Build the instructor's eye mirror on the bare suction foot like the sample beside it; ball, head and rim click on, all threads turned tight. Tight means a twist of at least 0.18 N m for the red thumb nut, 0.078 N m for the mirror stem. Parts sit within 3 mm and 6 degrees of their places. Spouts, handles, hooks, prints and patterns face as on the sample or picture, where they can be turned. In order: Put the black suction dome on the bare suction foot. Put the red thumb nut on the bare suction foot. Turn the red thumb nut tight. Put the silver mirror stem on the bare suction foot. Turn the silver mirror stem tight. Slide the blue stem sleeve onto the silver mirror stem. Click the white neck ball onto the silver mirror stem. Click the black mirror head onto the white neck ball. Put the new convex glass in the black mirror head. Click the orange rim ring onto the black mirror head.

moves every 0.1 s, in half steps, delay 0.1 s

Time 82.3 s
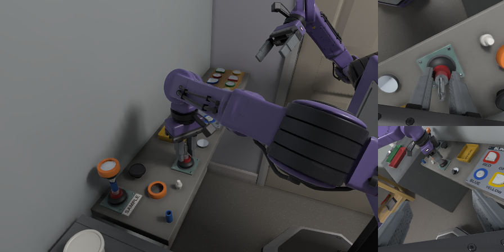C537 R564572437438549439455543579094e661601476 L497622375500600500415499447027e539549304

L500500500500500500500
hold
hold
hold
L500500500500546500500
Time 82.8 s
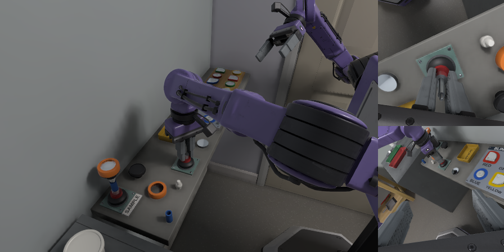C537 R564572437438549439455543579094e661601476 L497622374500600500416499445018e539549304

L500500500500592500500
L500500500500632500500
L500500500500648500500
L500500500500654500500
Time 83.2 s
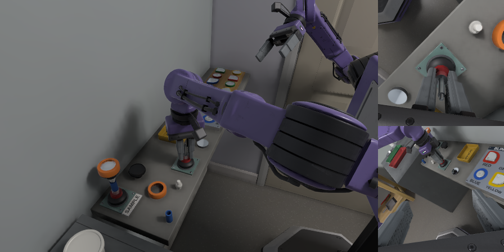C537 R564572437438549439455543579094e661601476 L497622374500600500401500486018e539549304

L500500500500656500500
L500500500500658500500
L500500500498658501500
L500500500498658501500
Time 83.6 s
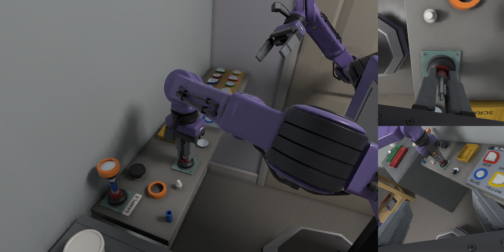C537 R564572437438549439455543579094e661601476 L497622374500600500421500562018e539550303

L498500501498658501500
L498500501498658501500
L498500501498660501500
L498500501498660501500
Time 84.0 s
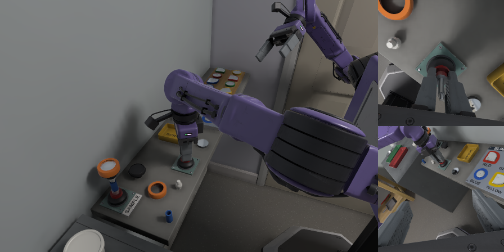C537 R564572437438549439455543579094e661601476 L497622374500600500491500600018e538551303

L498500501498660501500
L498500501498658501500
L498500501498658501500
L499500503498658501500
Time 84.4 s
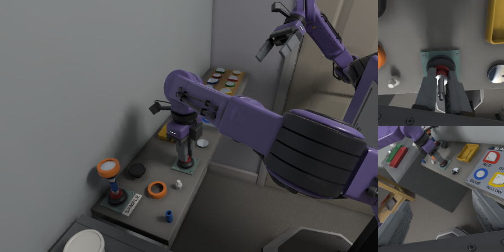C537 R564572437438549439455543579094e660601476 L497622374500600500574500567018e538551302

L499500503498658501500
L499500503498658501500
L499500503498658501500
L499500503498660501500
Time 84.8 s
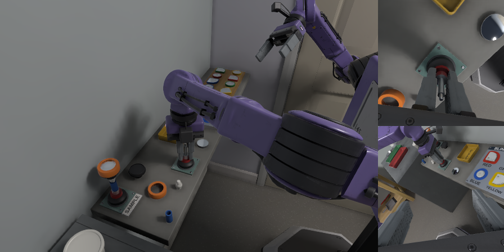C537 R564572437438549439455543579094e660601476 L497622374500600500600500502018e538552302

L499500503498660501500
L499500503500660500500
L499500503500658500500
L501500502500658500500
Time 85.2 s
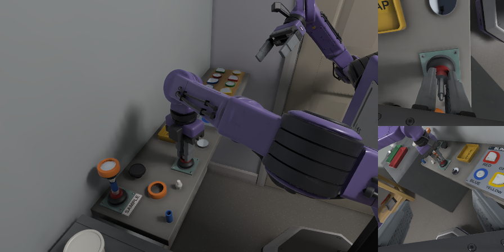C537 R564572437438549439455543579094e661601476 L497622374500600500562500422018e538552303

L501500502500650500500
L501500502500614500500
hold
hold
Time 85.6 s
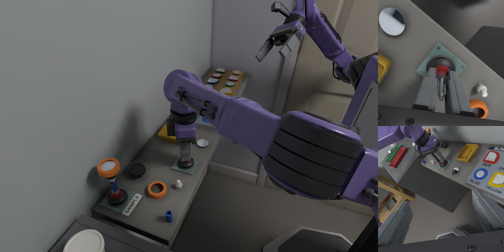C537 R564572437438549439456543579094e661601476 L497622374500600500505500400018e538552302

hold
hold
hold
L501498502500524500500
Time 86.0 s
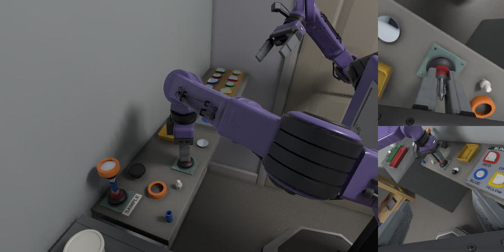C537 R564572437438549439456543579094e661601476 L497622374500600500497500400018e538552302

L501498502500548500500
L501498502500570500500
L501498502500576500500
L501498502500560500500
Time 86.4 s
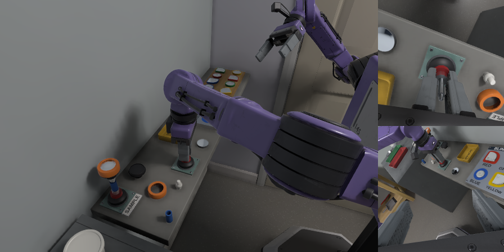C537 R564572437438549439455543579094e661601476 L497622374500600500469500405018e538552302

hold
hold
hold
hold
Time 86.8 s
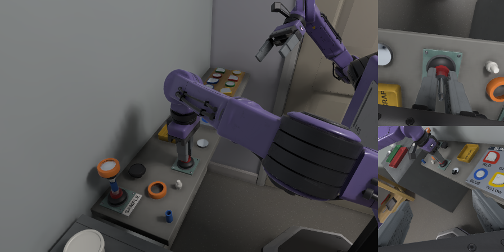C537 R564572437438549439455543579094e661601476 L497622374500600500455500411018e538552302

hold
L501498502500500500510
L501498502500500500509
L500500500500492500500
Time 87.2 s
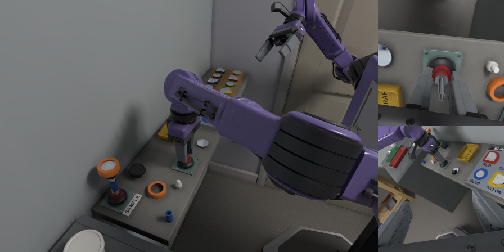C537 R564572437438549439455543579094e661601476 L497622375500600500454500411027e538552302

L499500498500456500500e502494503
L499500498500414500500
L500500500500378500500
L502500499500360500500
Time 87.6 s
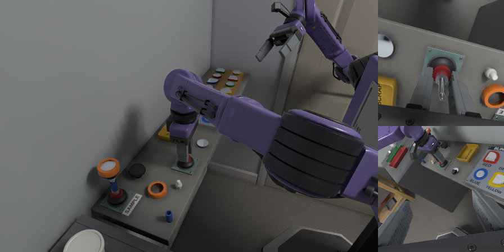C537 R564572437438549439456543579094e661601476 L497622375500600500477500403027e538552303

L502500499500354500500
L499500498501350502500
L499500498501350502500
L500500500501350502500
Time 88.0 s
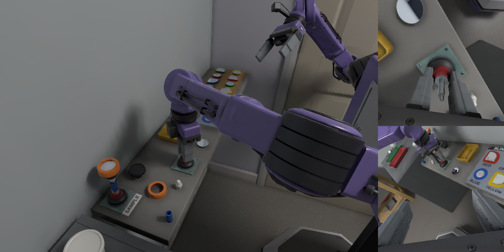C537 R564572437438549439455543579094e661601476 L497622374500600500549500413027e538551303

L500500500502350499500
L500500500502350499500
L500500500502350499500
L500500500501350502500e503494501
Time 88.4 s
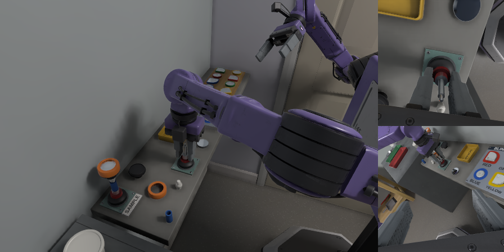C537 R564572437438549439455543579094e661601476 L497622375500600500596500472027e538552303

L500500500501348502500
L500500500501348502500
L502500499500348500500
L502500499500350500500
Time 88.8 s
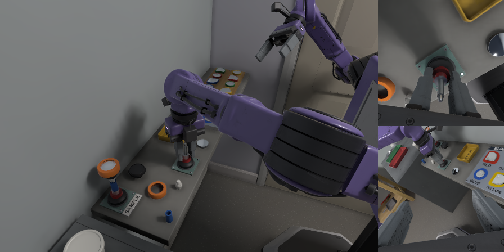C537 R564572437438549439455543579094e660601476 L497622375499600500588501548027e538551303

L500500500500350500500
L500500500500350500500
L500498500501350502500
L500500500503350501500
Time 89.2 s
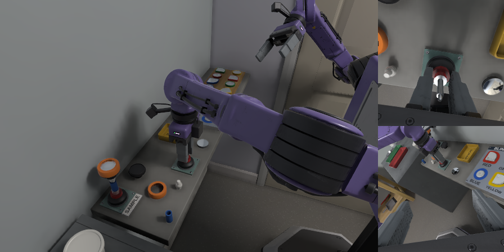C537 R564572437438549439455543579094e660601476 L497622374500600500529500596027e538551303

L500500500503350501500
L500500500502356499500e502494503
L500500500500392500500
L500498500500434500500
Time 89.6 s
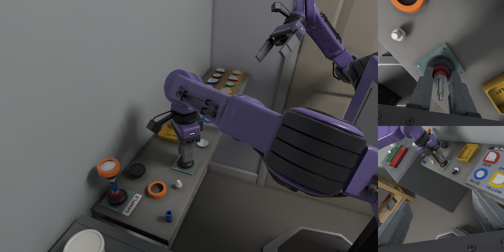C537 R564572437438549439455543579094e660601476 L497622374500600500455500589027e538551303

hold
L502500499500490500482
hold
hold
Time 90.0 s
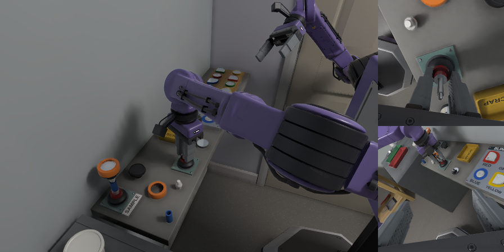C537 R564572437438549439455543579094e661601476 L497622374500600500438500578018e539550303

hold
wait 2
L498500501500532500500
L498500501500564500500
L498500501500594500500
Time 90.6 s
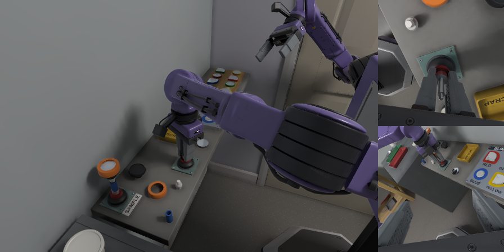C537 R564572437438549439455543579094e661601476 L497622374500600500439500579018e539550303

L498500501500606500500
L498500501500612500500
L498500501500610500500
L498500501500584500500
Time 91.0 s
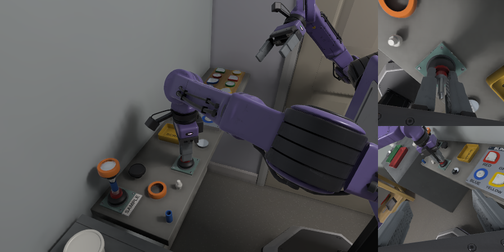C537 R564572437438549439455543579094e661601476 L497622374500600500483500599019e539550303

hold
hold
hold
L498500501501506502500
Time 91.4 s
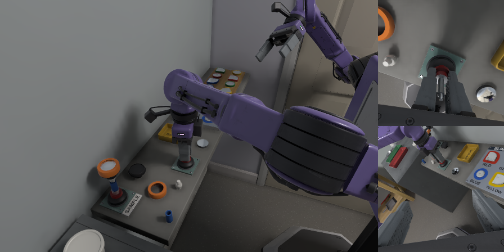C537 R564572437438549439455543579094e661601476 L497622374500600500518500598018e538551303

hold
hold
hold
L498500501500502500514
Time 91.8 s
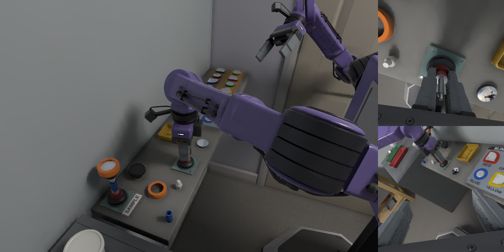C537 R564572437438549439455543579094e661601476 L497622374500600500519500598018e538551303

hold
hold
hold
hold
hold
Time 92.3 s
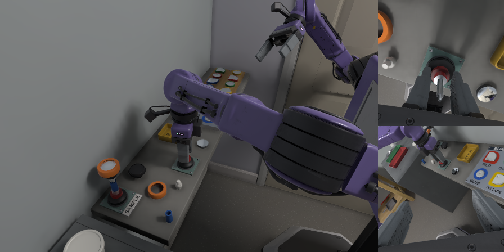C537 R564572437438549439456543579094e661601476 L497622374500600500520500598032e538551303

L502476499502502506500
L501450497502502511500
L498412487505504518500
L494390470506504523500
L487390441505506525500
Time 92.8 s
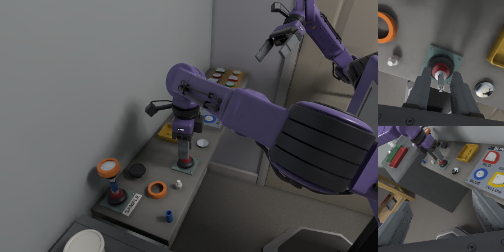C537 R564572437438549439455543579094e661601476 L497616374496600501521500598032e539547301

L478410411506506527500
L473450385506506527500
L470488370506504527500
L471524368506504527500
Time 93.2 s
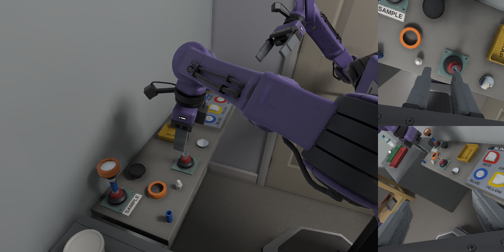C537 R564572437438549438455543579094e661601476 L494602364482598505524499597032e544539287

L470548370506506527500
L473568378506506527500
L474576387506506527500
L479574405505504525500
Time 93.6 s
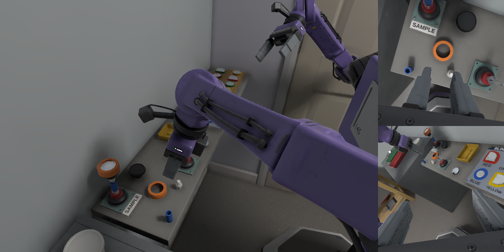C537 R564572437438549438455543579094e661601476 L488608342466594510527499596032e549543262

L484564426505504521500
L491544455
hold
L499510491499500503500
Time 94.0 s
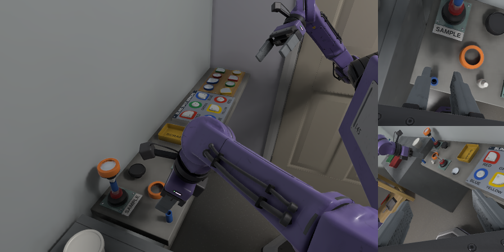C537 R564572437438549439455543579094e661601476 L486617331457590513529500596032e552548254

hold
hold
hold
L502514499
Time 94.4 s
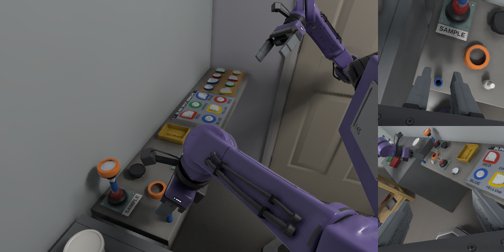C537 R564572437438549439455543579094e661601476 L486618330456589513529500596032e552548253

L501526497
L501538497
L501540497
L500534500
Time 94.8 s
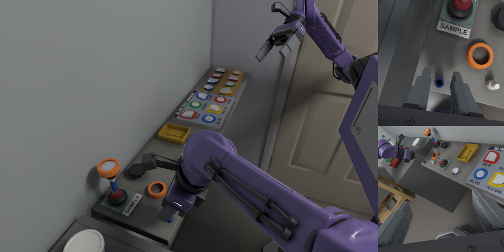C537 R564572437438549439455543579094e661601476 L486622330456589513529500596032e551549253

L500526500
L500516500
hold
hold
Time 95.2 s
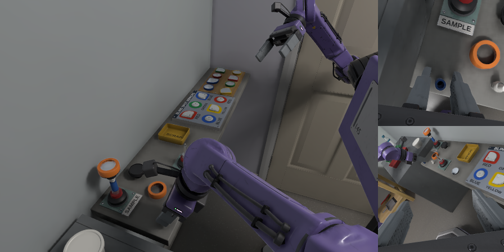C537 R564572437438549439455543579094e661601476 L486626330456589513529500596032e550551254

L500500500500500500479
hold
hold
hold
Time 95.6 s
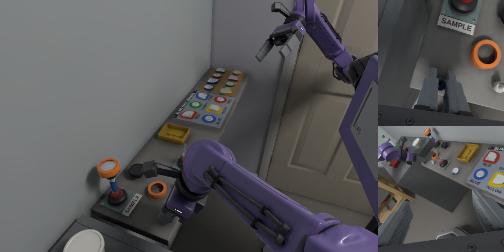C537 R564572437438549439455543579094e661601476 L486626330456589513529500596015e550551254

hold
L500500500500500500495
L500500500500500500504
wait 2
L505484514500504500500
L507466532500508500500
L511446560500512500500
L515432586500516500500
L518426606500518500500
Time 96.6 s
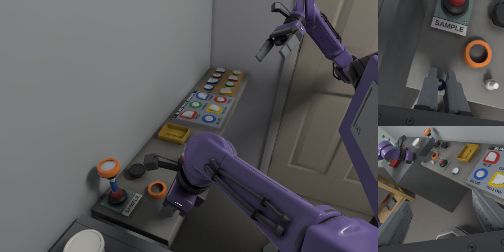C537 R564572437438549439455543579094e661601476 L486622333457589514531500595015e550549255

L522424618502520499500
L524428624502520499500
L526432627502520499500
L525438630500520500500
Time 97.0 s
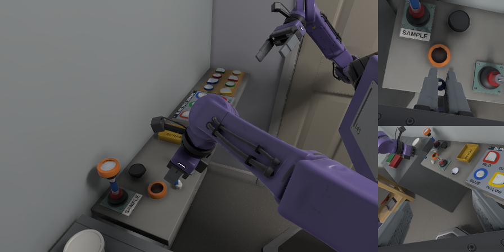C537 R564572437438549439456543579094e661601476 L490610352459589519541500591015e546543268

L526446627501518502500
L522464611501516502500
L517484590501514502500
L512496557
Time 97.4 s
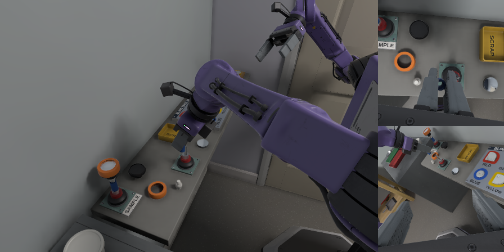C537 R564572437438549439456543579094e661601476 L494602370460589522550500587015e544540281

L506502530
hold
hold
hold
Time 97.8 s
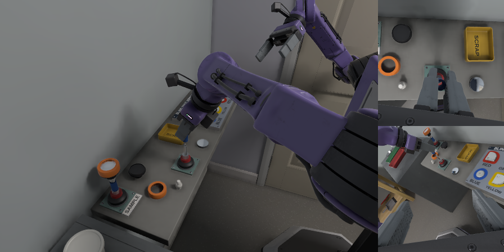C537 R564572437438549439456543579094e661601476 L495602375461589524552500585015e543540284

L498506501
L498512501
L498516501
L500518500
